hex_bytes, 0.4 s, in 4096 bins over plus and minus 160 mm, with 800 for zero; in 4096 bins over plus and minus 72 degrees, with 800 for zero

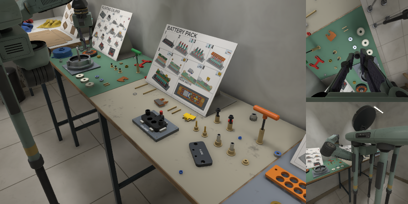R -343 376 1195, -1 100 2, -99 0 -17, 18. Base. Camera 572, -3 52 86, 100 5 0

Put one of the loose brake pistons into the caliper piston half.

CE35A48017F78077DFE9D800800800
